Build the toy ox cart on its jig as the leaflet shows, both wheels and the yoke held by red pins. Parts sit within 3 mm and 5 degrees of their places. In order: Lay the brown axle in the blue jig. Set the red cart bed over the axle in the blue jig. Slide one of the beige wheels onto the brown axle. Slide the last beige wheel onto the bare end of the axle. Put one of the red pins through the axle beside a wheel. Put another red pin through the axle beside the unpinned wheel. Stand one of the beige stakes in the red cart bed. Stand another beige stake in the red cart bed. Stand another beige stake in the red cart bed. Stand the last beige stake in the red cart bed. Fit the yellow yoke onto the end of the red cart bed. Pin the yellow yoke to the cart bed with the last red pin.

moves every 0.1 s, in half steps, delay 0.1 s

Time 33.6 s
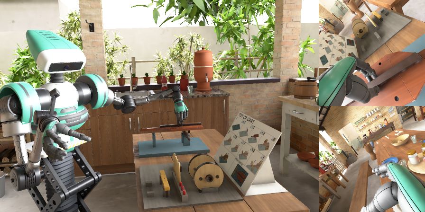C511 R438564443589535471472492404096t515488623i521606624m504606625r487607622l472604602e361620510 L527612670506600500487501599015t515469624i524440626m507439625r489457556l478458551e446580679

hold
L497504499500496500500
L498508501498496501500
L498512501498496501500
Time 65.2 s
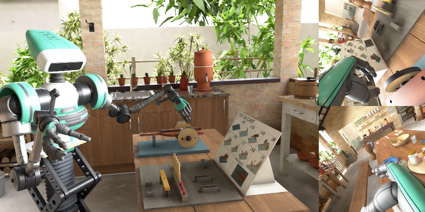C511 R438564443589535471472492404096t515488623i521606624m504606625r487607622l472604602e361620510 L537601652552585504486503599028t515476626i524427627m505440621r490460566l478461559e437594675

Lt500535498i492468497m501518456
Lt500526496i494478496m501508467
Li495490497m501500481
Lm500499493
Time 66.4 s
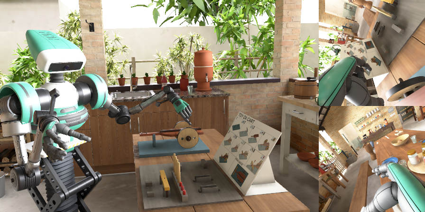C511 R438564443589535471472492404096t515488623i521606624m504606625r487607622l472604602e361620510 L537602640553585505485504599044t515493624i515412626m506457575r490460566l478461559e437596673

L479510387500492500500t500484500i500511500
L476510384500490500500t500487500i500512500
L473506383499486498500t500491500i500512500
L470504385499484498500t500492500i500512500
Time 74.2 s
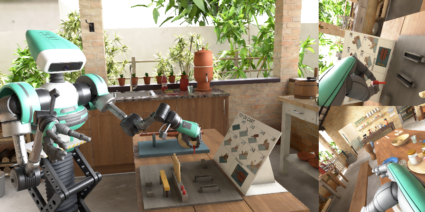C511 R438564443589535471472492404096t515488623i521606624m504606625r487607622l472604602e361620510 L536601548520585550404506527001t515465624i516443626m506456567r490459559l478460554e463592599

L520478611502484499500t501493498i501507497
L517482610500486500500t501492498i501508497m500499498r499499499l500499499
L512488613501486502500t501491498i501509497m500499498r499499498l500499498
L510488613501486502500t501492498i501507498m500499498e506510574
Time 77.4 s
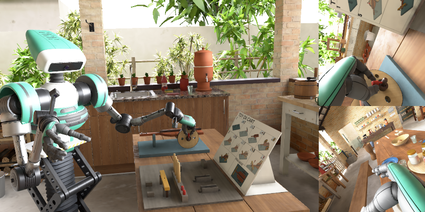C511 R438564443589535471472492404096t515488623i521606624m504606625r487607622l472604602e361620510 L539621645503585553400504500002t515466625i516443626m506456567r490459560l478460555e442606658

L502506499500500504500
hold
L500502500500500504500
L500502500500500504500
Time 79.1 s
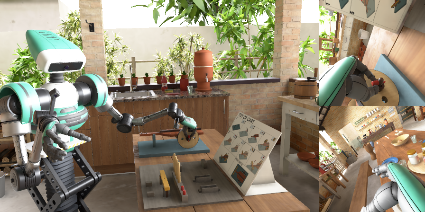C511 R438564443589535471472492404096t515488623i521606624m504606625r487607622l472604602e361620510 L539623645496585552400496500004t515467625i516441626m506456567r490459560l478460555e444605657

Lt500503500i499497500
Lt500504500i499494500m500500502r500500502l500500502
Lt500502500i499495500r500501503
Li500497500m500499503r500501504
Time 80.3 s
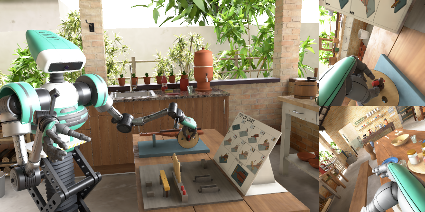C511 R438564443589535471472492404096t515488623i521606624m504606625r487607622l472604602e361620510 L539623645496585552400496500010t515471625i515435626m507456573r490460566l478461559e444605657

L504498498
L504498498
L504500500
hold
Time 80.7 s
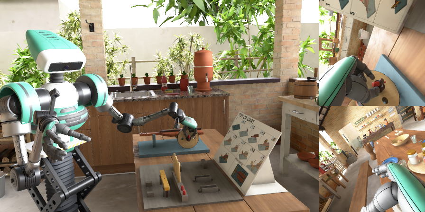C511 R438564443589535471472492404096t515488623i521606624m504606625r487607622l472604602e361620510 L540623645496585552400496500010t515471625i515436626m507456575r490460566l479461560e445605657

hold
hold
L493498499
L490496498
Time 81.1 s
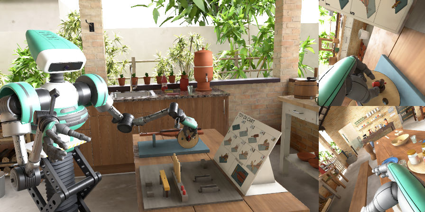C511 R438564443589535471472492404096t515488623i521606624m504606625r487607622l472604602e361620510 L539623645496585552400496500010t515471625i515436626m507456575r490460566l479461560e445605657

L493486499
L497474499
L500466500
L498468501
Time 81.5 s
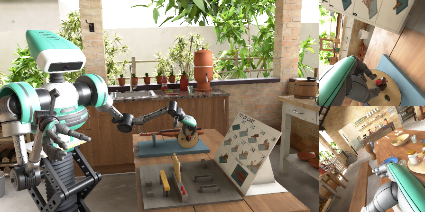C511 R438564443589535471472492404096t515488623i521606624m504606625r487607622l472604602e361620510 L538619645496585552400496500010t515471625i515436626m507456575r490460566l479461560e445604657

L498480501
hold
hold
hold
L502496484t500501500
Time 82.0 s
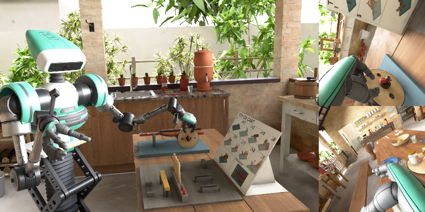C511 R438564443589535471472492404096t515488623i521606624m504606625r487607622l472604602e361620510 L538616645496585552400496500010t515471625i515436626m507456575r490460566l479461560e446603657

L501494467
L502496440497500499500
L504502418496500500500
L506504399493500499500
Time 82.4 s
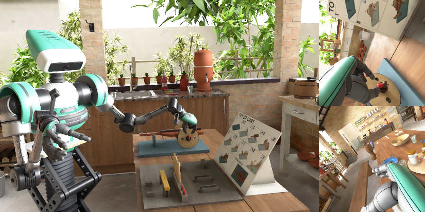C511 R438564443589535471472492404096t515488623i521606624m504606625r487607622l472604602e361620510 L539616634497586551400496500011t515472625i515436626m507456575r490460566l479461560e450604652

L505504391488500498500
L505502387484502498500
L505500385482502499500
L505498385481502497500e520498435
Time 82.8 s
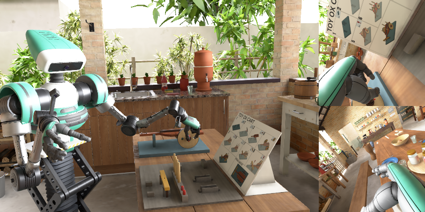C511 R438564443589535471472492404096t515488623i521606624m504606625r487607622l472604602e361620510 L540617612498590543400497501011t515472625i515436626m507456575r490460566l479461560e455605638

L503500385481500497500e516498436
L502500388479500496500
L497500388477502497500
L495498387479502496500
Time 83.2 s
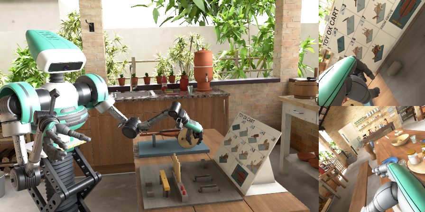C511 R438564443589535471472492404096t515488623i521606624m504606625r487607622l472604602e361620510 L541617589500596530400499502011t515472625i515436626m507456575r490460566l479461560e457605625

L493500388480502498500
L493500388480502498500
L488502387480502498500
L486502386479502496500e499488452
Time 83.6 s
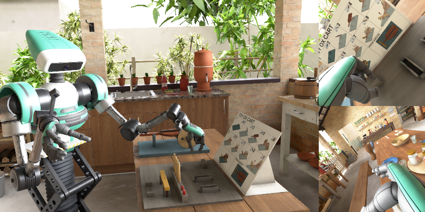C511 R438564443589535471472492404096t515488623i521606624m504606625r487607622l472604602e361620510 L540617565501599516400501503011t515472625i515436626m507456575r490460566l479461560e457603612

L482504388479502496500e505484465
L479504391479500496500e512480477
L473508392478500499500e516478482
L469510393478502499500e517478484
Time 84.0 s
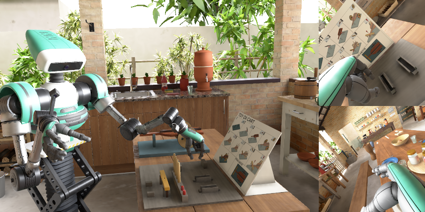C511 R438564443589535471472492404096t515488623i521606624m504606625r487607622l472604602e361620510 L536618542503600502400503503011t515472625i515436626m507456575r490460566l479461560e460599606

L465514395480502498500e512478477
L459518396482502499500e510478474
L454520400486500497500e503478466
L452526410488500498500e491488458
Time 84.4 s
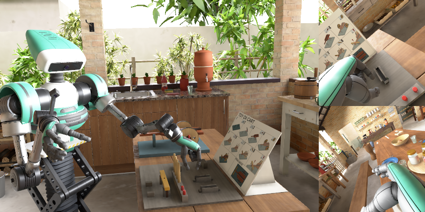C511 R438564443589535471472492404096t515488623i521606624m504606625r487607622l472604602e361620510 L528622521505599490400505504011t515472625i515436626m507456575r490460566l479461560e462595600

L452532419491502500500
L461538441
L473536464
L487524484
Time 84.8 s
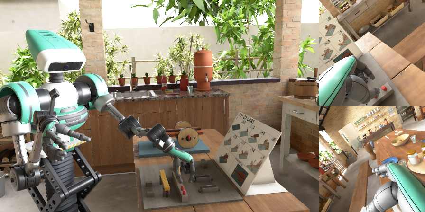C511 R438564443589535471472492404096t515488623i521606624m504606625r487607622l472604602e361619510 L520628508505599487400505504011t515472625i515436626m507456575r490460566l479461560e458595593

hold
hold
hold
L498512501498498501500
L498524501
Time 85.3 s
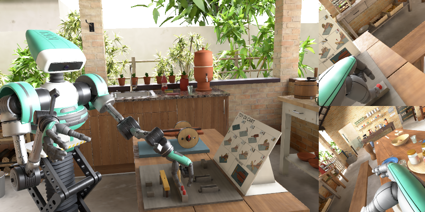C511 R438564443589535471472492404096t515488623i521606624m504606625r487607622l472604602e361619510 L520630507505599486400505504011t515472625i515436626m507456575r490460566l479461560e457595592

L498532501
L500528500
L500520500
L500510500
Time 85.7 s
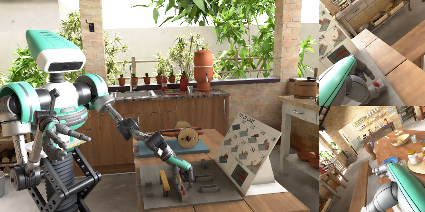C511 R438564443589535471472492404096t515488623i521606624m504606625r487607622l472604602e361619510 L520636507504599486400505503011t515472625i515436626m507456575r490460566l479461560e456596592

L500504500
hold
hold
Lt500496500i500505500
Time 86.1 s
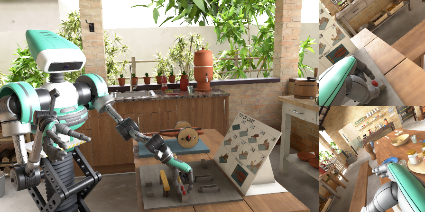C511 R438564443589535471472492404096t515488623i521606624m504606625r487607622l472604602e361619510 L520637507505599486400505503011t515472625i515436626m507456575r490460566l479461560e455597592

Lt500494500i500507500
Li501507500
Lt500495500i501508500
Lt500495500
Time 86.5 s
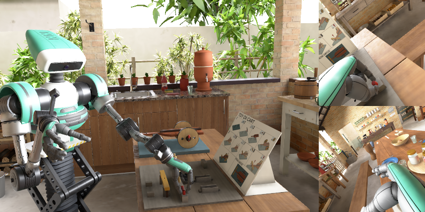C511 R438564443589535471472492404096t515488623i521606624m504606625r487607622l472604602e361619510 L520637507505599486400505503003t515466625i516442627m507456575r490460566l479461560e455597592

Lt500498499i500505498
Lt500494498i501509497m500500498r500500498l500500499
Lt501491496i502511495m500500497r500500497l500500497
Lt501490497i502509496
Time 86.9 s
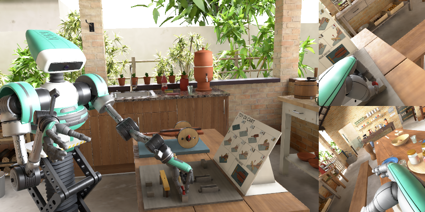C511 R438564443589535471472492404096t515488623i521606624m504606625r487607622l472604602e361619510 L520637507505599486400505503001t515467625i516445627m507456573r490460565l479461559e456596592

Lm500500497r500500497l501500497
Lm500500497r500500497l501499498
Lm500500497l501499498
Lm500500497r500500497l500500498
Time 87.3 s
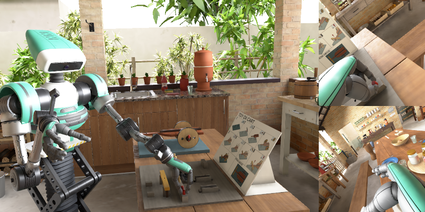C511 R438564443589535471472492404096t515488623i521606624m504606625r487607622l472604602e361619510 L520637507505599486400505503001t515465624i516443626m507456569r490460561l479460555e455597592

hold
L500490500m500500497r500499497l500500498
L500474500
L500458500m500500497r500499498l500499498
L501450502
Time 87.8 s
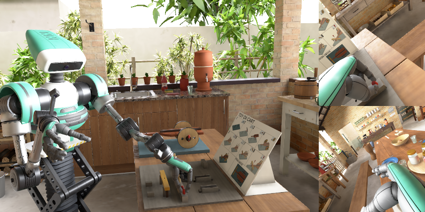C511 R438564443589535471472492404096t515488623i521606624m504606625r487607622l472604602e361619510 L520634507505599486400505503001t515465624i516443626m507456566r490459558l479460553e456596592

L501442513m500500497r500499498l500499498
L505434531
L507432556e527500547
L511434580m500499499r499499499e534502568
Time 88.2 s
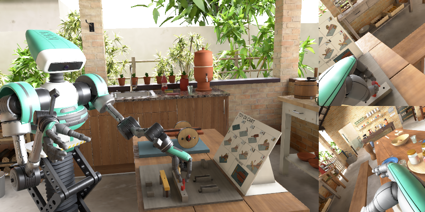C511 R438564443589535471472492404096t515488623i521606624m504606625r487607622l472604602e361619510 L520622511505599486400505503001t515465624i517443626m507456563r490458556l478459551e459595597

L512442597e530506581
L513450606501498502500e521508583
L513456610e518502588
L514460612501498502500e516498591
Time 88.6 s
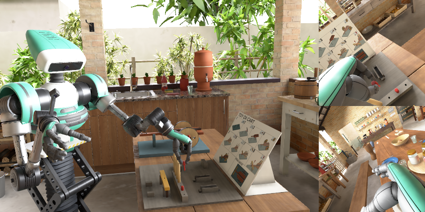C511 R438564443589535471472492404096t515488623i521606624m504606625r487607622l472604602e361619510 L522611530505599485400505502001t515465624i517443626m507455562r490458556l478459551e464596613

L513466614501498502500e509498592
L513470614501496502500e502500591
L513472616
L513474616500496500500
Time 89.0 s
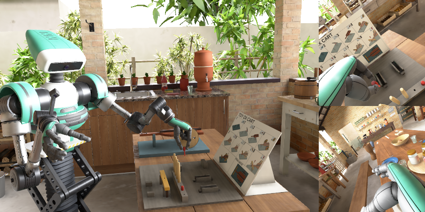C511 R438564443589535471472492404096t515488623i521606624m504606625r487607622l472604602e361620510 L524604552505599485400505501001t515465624i517443626m507455562r490458556l478459551e465596632

L511476615
L511478615
L511480617501498502500
L511480617501496502500
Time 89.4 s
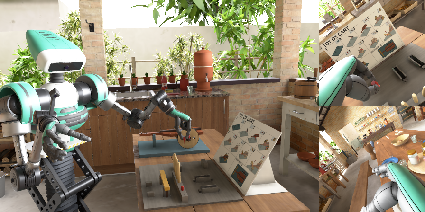C511 R438564443589535471472492404096t515488623i521606624m504606625r487607622l472604602e361620510 L527599576506599485400506499001t515465624i517443626m507455562r490458556l478459551e461594650

L511482615
L511484615502496499500
L510486618t502492498r500499500
L509488616
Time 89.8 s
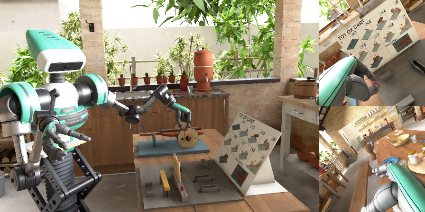C511 R438564443589535471472492404096t515488623i521606624m504606625r487607622l472604602e361620510 L529596599506599486400506497001t515465624i517443626m507455562r490458556l478459551e453591665

L509488616501496502500
L510488618
L508490619500496500500
L508492619
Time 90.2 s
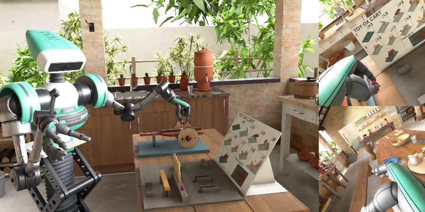C511 R438564443589535471472492404096t515488623i521606624m504606625r487607622l472604602e361620510 L530594622506599486400505495002t516466624i517444626m507455562r490457556l478459551e443592672

L507494617502496499500
L508494619
L507496617503496501500
L507496617
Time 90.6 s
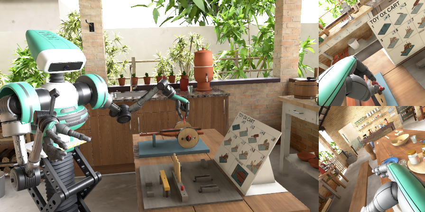C511 R438564443589535471472492404096t515488623i521606624m504606625r487607622l472604602e361620510 L531593646507599486400506493002t516466624i517444626m507455562r490457556l478459551e437594674

L506498615
L505500618502496499500
L503502618
L503504618
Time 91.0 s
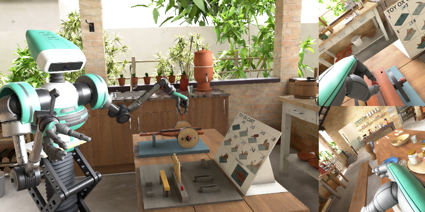C511 R438564443589535471472492404096t515488623i521606624m504606625r487607622l472604602e361620510 L532592669507599487401506491002t516466624i517444626m507455562r490457556l478459551e436594676

L503508612500498500500
L502514606
L501524587502498499500
L501534563
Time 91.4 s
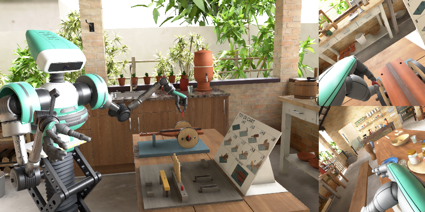C511 R438564443589535471472492404096t515488623i521606624m504606625r487607622l472604602e361620510 L533595692507599486401505490002t516466624i517444626m507455562r490457556l478459551e436591678

L500554535
L502570514
L503576501e479524492
L501566497
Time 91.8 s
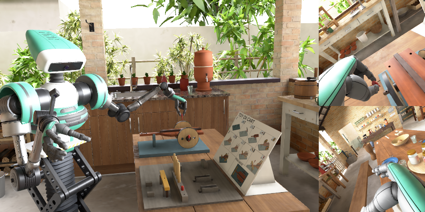C511 R438564443589535471472492404096t515488623i521606624m504606625r487607622l472604602e361620510 L533606698507599487401506490002t516466624i517444626m507455562r490457556l478459551e434594676

L499544498
L499520498500498500500
hold
hold
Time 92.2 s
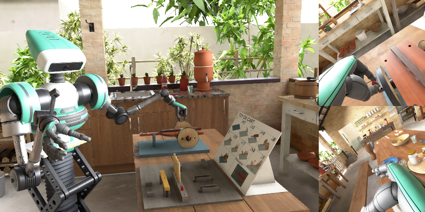C511 R438564443589535471472492404096t515488623i521606624m504606625r487607622l472604602e361620510 L533614698507599487401506489002t516466624i517444626m507455562r490457556l478459551e432596676

L500500500
hold
L500502500501500502500
L500502500502500504500
L500502500502500506500
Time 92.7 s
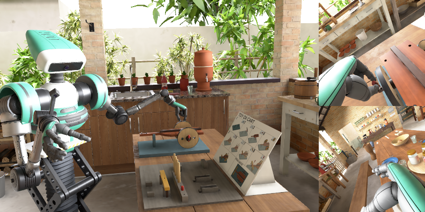C511 R438564443589535471472492404096t515488623i521606624m504606625r487607622l472604602e361620510 L533614698506599488401505489002t516466624i517444626m507455562r490457556l478459551e432596676

L500504500504500505500
L500504500504500505500
L500504500502500506500
L500506500502500504500
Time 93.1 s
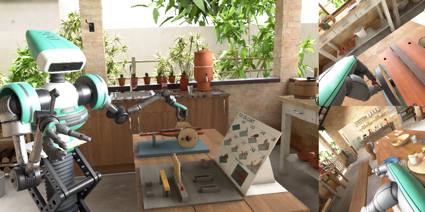C511 R438564443589535471472492404096t515488623i521606624m504606625r487607622l472604602e361620510 L533615698502599490401501489002t516466624i517444626m507455562r490457556l478459551e433595676

L500510500501500502500
L500516500
L500518500
L500522500
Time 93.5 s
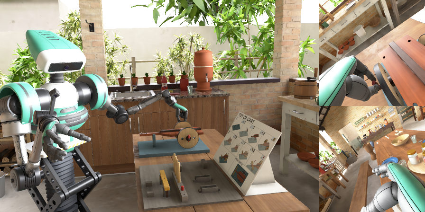C511 R438564443589535471472492404096t515488623i521606624m504606625r487607622l472604602e361620510 L533618698501600490401500489002t516466624i517444626m507455562r490457556l478459551e433595676

L500520500501500502500
L500514500
L500506500500500504500
L500504500500500504500t500491497
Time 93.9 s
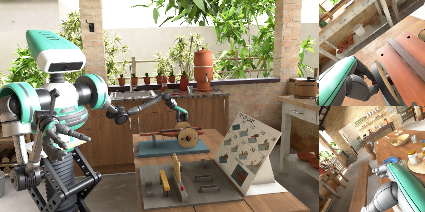C511 R438564443589535471472492404096t515488623i521606624m504606625r487607622l472604602e361620510 L533621698500600490401499489002t516466624i517444626m507455562r490457556l478459551e433596676

L502502499500500504500
L502504499500500504500
L501504502500500504500
L501504502500500504500
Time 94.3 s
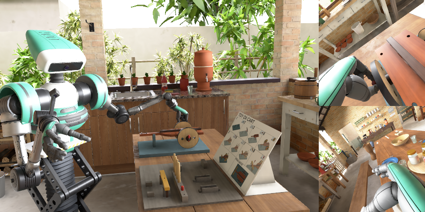C511 R438564443589535471472492404096t515488623i521606624m504606625r487607622l472604602e361620510 L533622698496599490401495489001t515465624i517444626m507455562r490457556l478459551e434595676

L500504500498500505500
L500504500498500505500
L500502500500500504500
L500502500
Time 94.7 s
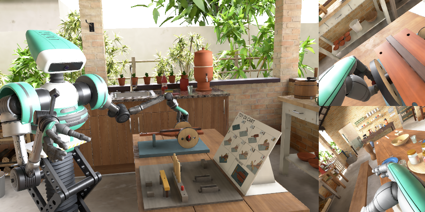C511 R438564443589535471472492404096t515488623i521606624m504606625r487607622l472604602e361620510 L533623698493599489401492489001t515465624i517443626m507455562r490457556l478459551e436593676

L500500500
hold
hold
Lt500496499i500505499
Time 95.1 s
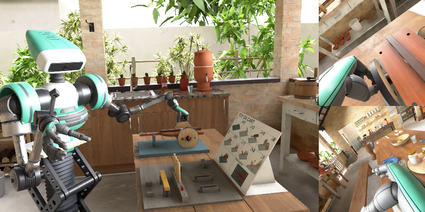C511 R438564443589535471472492404096t515488623i521606624m504606625r487607622l472604602e361620510 L533623698493599490401492489001t515465624i517444626m507455562r490457556l478459551e436593676

Lt500499500i500501500
Lt500501500i500499500
Lt500502500i500499500
Lt500502500i500498500
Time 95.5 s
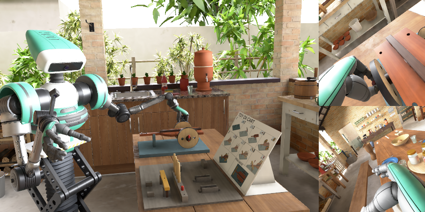C511 R438564443589535471472492404096t515488623i521606624m504606625r487607622l472604602e361620510 L533623698493599490401492489004t515467624i516442626m507455562r490457556l478459551e436593676

Lt500503500i500497500
Lt500505500i499493499m500501504r500502503l500500502
Lt500503500i499495499r500503504l500501503
Lt500501500m500501508r500502506l501502506
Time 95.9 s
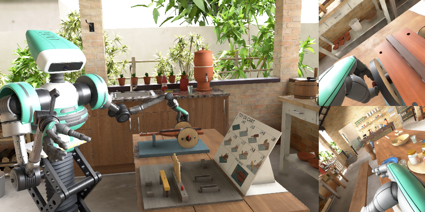C511 R438564443589535471472492404096t515488623i521606624m504606625r487607622l472604602e361620510 L533623698493599490401492489010t515471624i516437626m507456565r490459558l478459552e436593676

Lm500500504
L500490500r500500503l500500503
L500476500497500499500m499500502r500500502l500500502
L500464500494502496500r500500502l500500502
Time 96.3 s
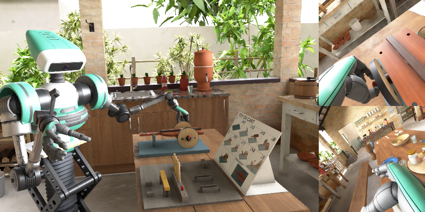C511 R438564443589535471472492404096t515488623i521606624m504606625r487607622l472604602e361620510 L533621698493599489401492489010t515471624i515436625m507456569r490460563l478460557e436593677

L497464499490502491500r500500502
L496470500488502488500m500500502r500500502
L494476501488502488500m500500502r500500502l501500501
L496482502492500491500m500500502
